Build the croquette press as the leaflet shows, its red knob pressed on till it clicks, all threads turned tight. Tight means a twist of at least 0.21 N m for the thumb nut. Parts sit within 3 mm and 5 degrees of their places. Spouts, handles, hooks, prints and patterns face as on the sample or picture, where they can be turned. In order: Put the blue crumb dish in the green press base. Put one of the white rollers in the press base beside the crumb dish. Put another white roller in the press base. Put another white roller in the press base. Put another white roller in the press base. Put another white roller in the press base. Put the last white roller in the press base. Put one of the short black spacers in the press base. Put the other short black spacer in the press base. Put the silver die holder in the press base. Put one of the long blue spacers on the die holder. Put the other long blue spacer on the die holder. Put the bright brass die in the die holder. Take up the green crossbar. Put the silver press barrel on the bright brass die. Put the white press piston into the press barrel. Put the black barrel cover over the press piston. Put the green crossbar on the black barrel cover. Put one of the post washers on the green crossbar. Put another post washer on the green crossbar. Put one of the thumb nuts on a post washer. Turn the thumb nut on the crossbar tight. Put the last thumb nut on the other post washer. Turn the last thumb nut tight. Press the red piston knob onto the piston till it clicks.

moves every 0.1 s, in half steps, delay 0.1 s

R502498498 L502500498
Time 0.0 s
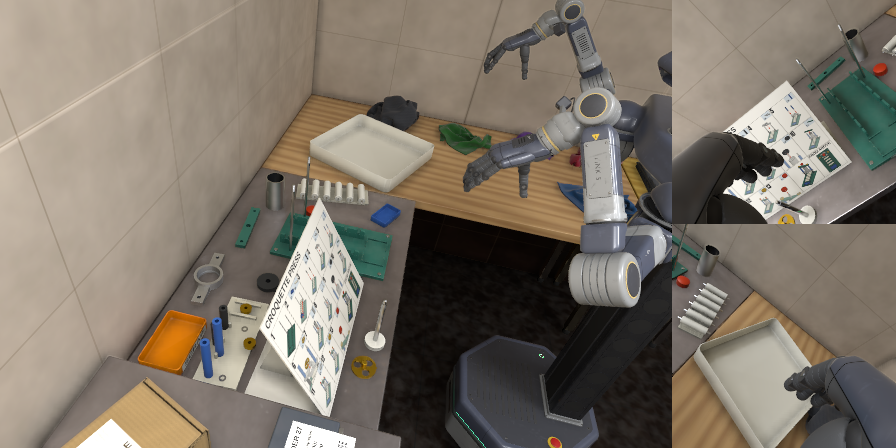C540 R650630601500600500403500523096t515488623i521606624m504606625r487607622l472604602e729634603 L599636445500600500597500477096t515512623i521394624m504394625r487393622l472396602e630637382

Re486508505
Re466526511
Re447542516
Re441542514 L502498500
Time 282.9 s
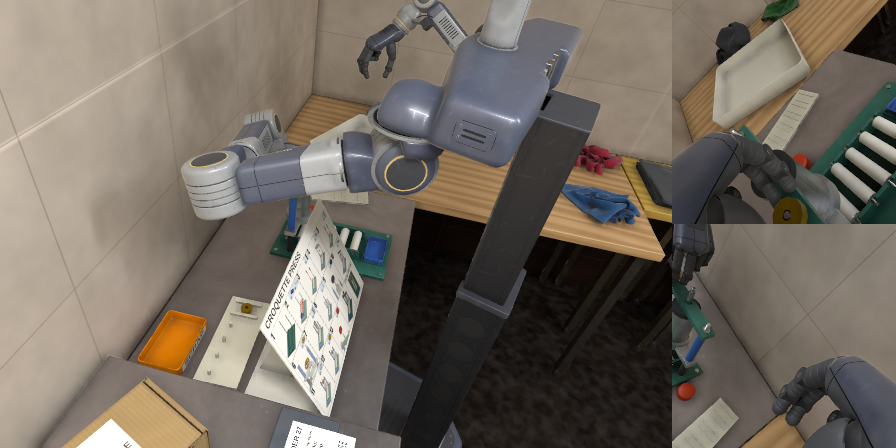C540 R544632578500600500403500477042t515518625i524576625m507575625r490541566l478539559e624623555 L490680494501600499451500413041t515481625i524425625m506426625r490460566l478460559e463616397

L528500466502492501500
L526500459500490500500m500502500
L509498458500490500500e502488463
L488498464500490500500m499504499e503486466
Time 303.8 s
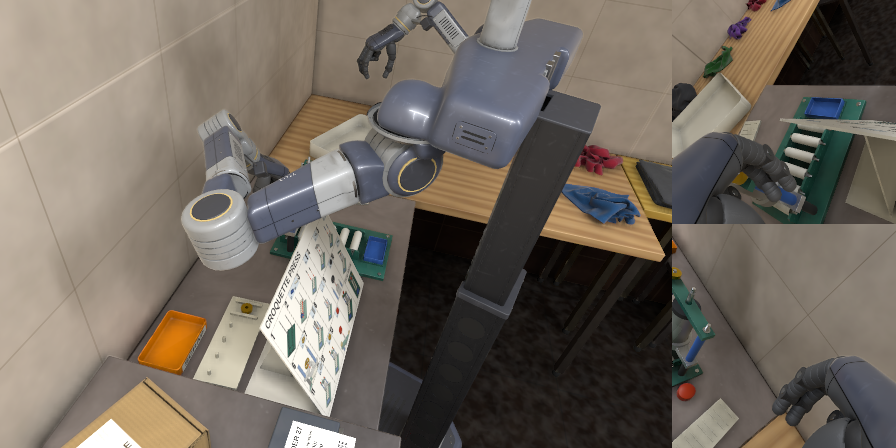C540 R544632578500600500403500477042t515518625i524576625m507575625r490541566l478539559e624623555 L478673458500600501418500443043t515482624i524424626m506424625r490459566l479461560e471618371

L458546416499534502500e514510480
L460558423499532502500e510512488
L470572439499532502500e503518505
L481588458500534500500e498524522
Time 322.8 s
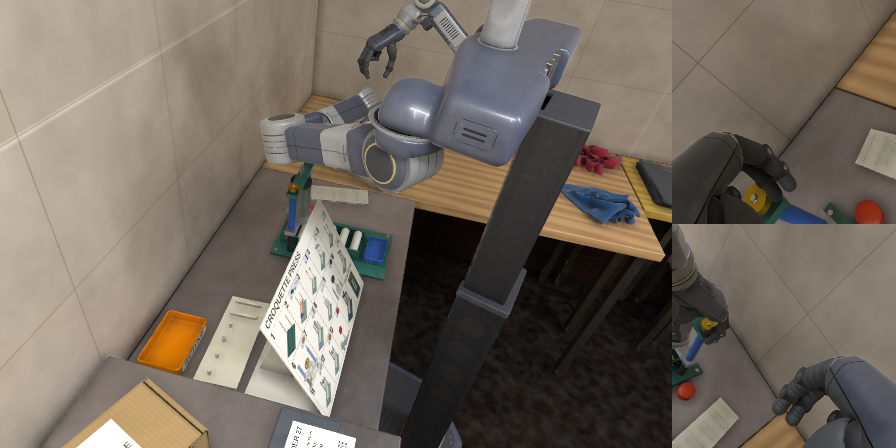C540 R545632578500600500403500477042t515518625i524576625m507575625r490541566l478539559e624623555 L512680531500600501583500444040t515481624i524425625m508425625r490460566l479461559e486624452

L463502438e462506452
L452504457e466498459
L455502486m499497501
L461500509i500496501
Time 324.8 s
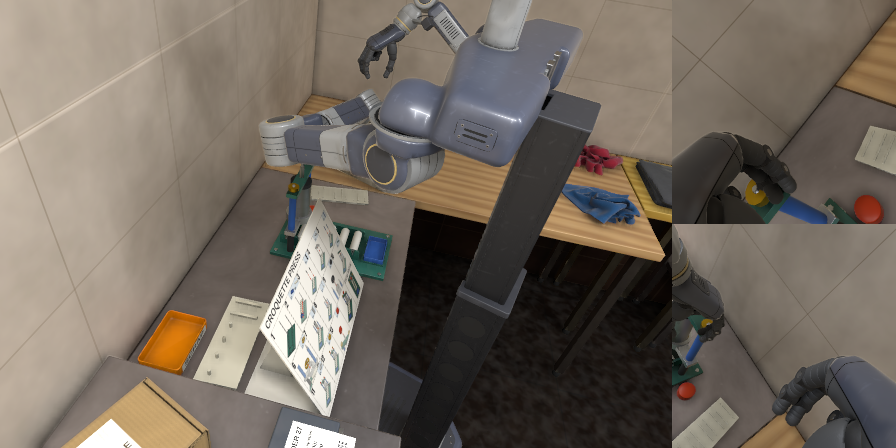C540 R545632578500600500403500477042t515518625i524576625m507575625r490541566l478539559e624623555 L512680528500600501583500444038t515481624i524426625m508429624r490460566l479461559e484624449

L452504457
L456502487m500497501
L463500510i500496501
L472500524i500494501
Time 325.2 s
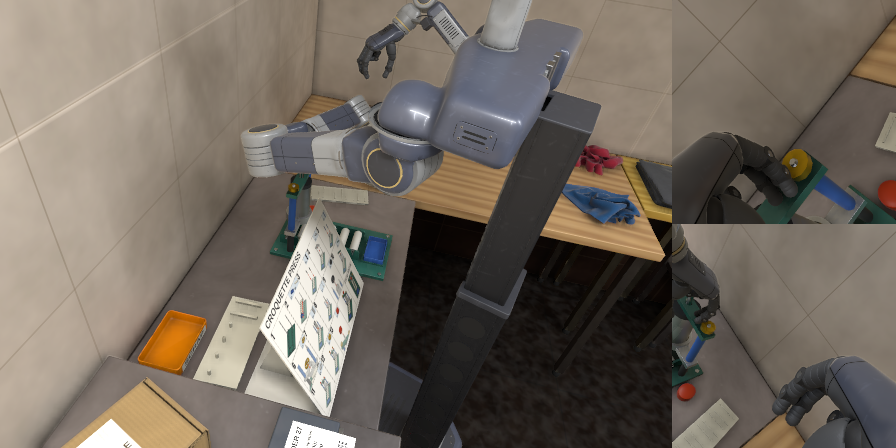C540 R544632577500600500403500477042t515518625i524576625m507575625r490541566l478539559e624623555 L503680521500600500583500444037t515481624i523431625m506427625r490460566l479461559e479625443

L492500540i501492501m500499500
L512500551i501492501
L534498552i502495500e535488548
L546498539i502501500
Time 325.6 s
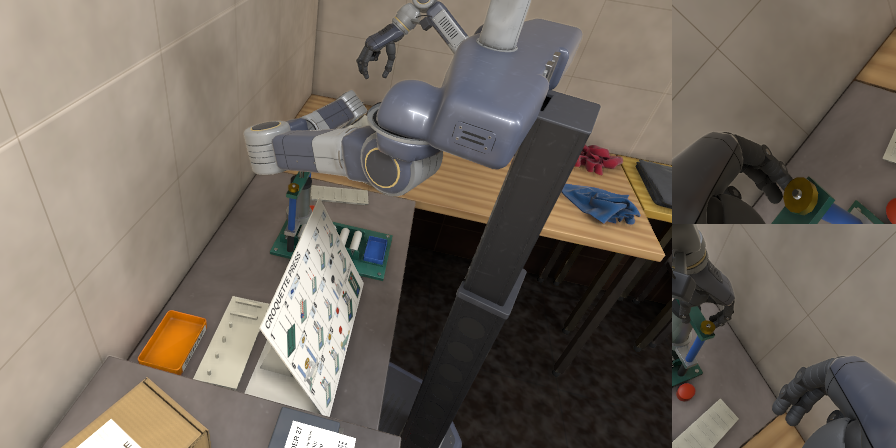C540 R544632578501600500403500477042t515518625i524576625m507575625r490541566l478539559e624623555 L503681531500600500584500445043t515481624i524422626m506423626r490460566l479461559e483623450

L547496516i500503500
L542498491i500504500m500505499
L530498470m500505499
L515498458m500504499
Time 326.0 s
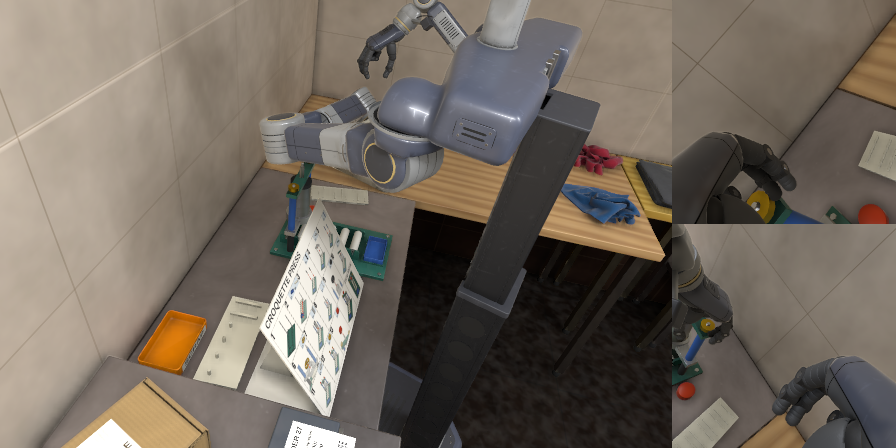C540 R545632578500600500403500477042t515518625i524576625m507575625r490541566l478539559e624623555 L512681532500600501583500444041t515481624i524425626m507424626r490460566l479461559e487624453

L486500444m499504499e473504470
L462504440e460502454
L452504457
L455502486m499498501
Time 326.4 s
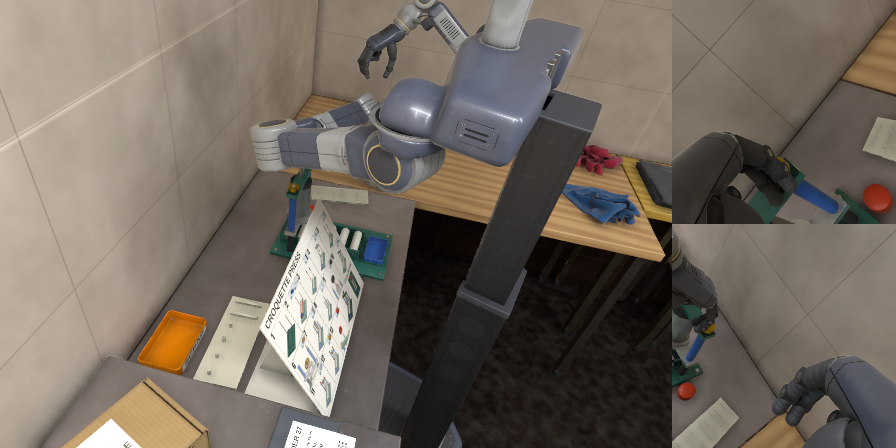C540 R544632578500600500403500477042t515518625i524576625m507575625r490541566l478539559e624623555 L507681522500600501583500444037t515481624i524430625m506428624r490460566l479461559e480625444

L460500508i500495500m500498501
L473498527i500494500
L491498542i501491501m500498500
L511498556i502487502m500499500
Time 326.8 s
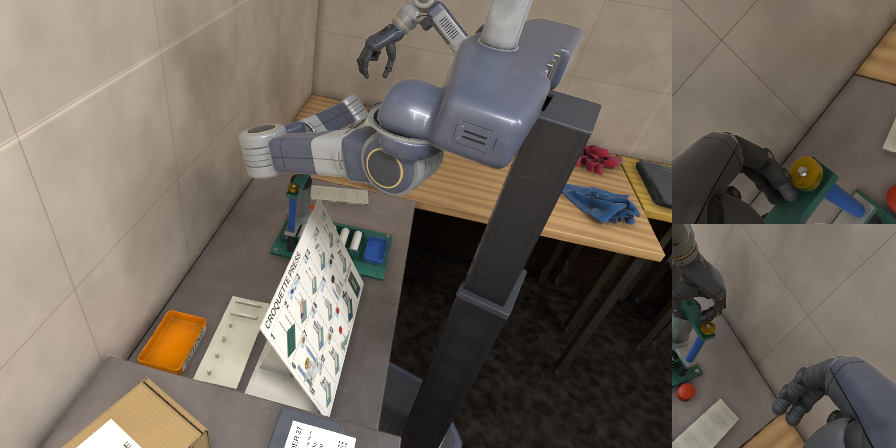C540 R544632577500600500403500477042t515518625i524576625m507575625r490541566l478539559e624623555 L500681523500600500584500445034t515481624i521436623m506427625r490460566l479461559e480624444

L532498561i502483503e536488551
L552498562i506481503e538488551
L564498554i509479502
L570500544i512481502
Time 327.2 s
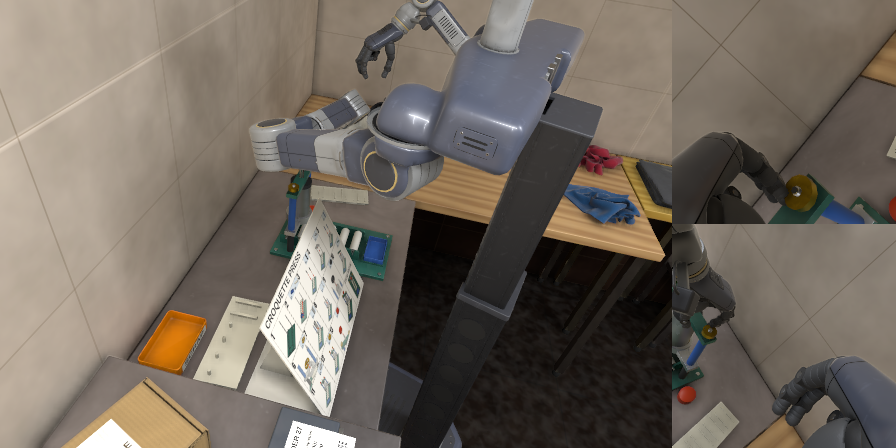C540 R543631575501600501403501477042t515518625i524576625m507575625r490541566l478539559e623623555 L503681527498600498587501450041t515481624i514428625m505421626r490460566l479461559e485623451

L571500528i515485501
R510506516 L508502515499500502500t500503501i515488501m502506499 B500500500
L496502520i517496500
Lt500502500i516494500m502504499
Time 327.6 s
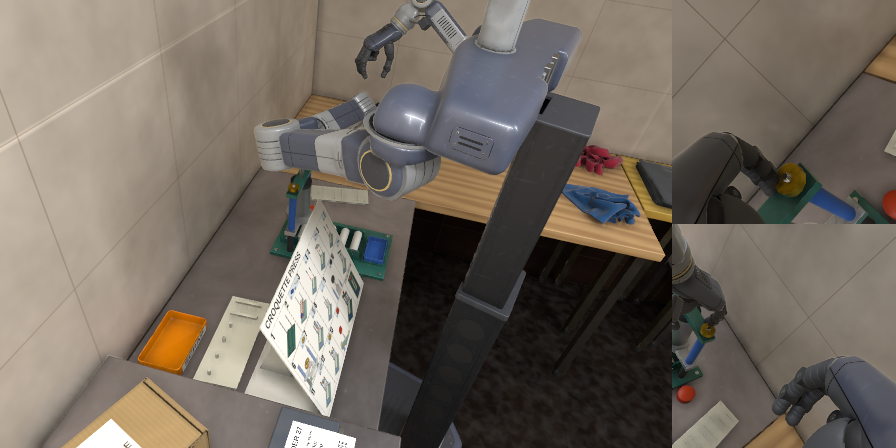C540 R543632577501600500403501477042t515518625i524576625m507575625r490541566l478539559e624624554 L503681526496600497589502455049t515482625i519415626m505421626r490460566l479461559e486624452

Li510505500
Li498509500
L507496498i493509500
L507498498i494508500m503502500
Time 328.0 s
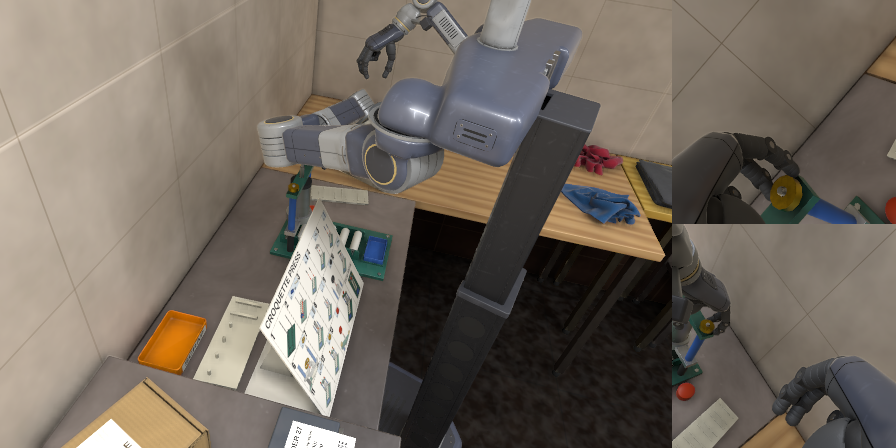C540 R544632578500600500403500477042t515518625i524576625m507575625r490541566l478539559e624623555 L504681528496600497588502452050t515483624i530415626m504422625r490460566l479461559e486624451

L504498501500506497500t500496500i494501500m502505500
L499496504501508496500m502505500
L494496508504510495500i496500500
L491494511505512497500i499502500m501501500
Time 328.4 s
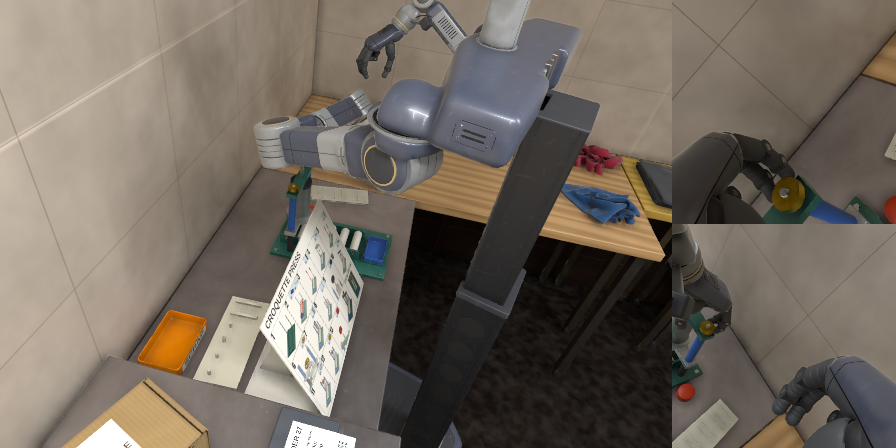C540 R544632577500600500403500477042t515518625i524576625m507575625r490541566l478539559e623623555 L502681529499600498586500449044t515480624i524415626m505427625r490460566l479461559e484624449

L491494514505512497500t500491499i499507500m501503499r500500498l500500498
L494496513504510495500t501484496i499510499m501507497r500500497l501500497
L494498508t501481495i499511499m500510497r500500497
Lt501488497m500507498r500500497l501499497e497492500
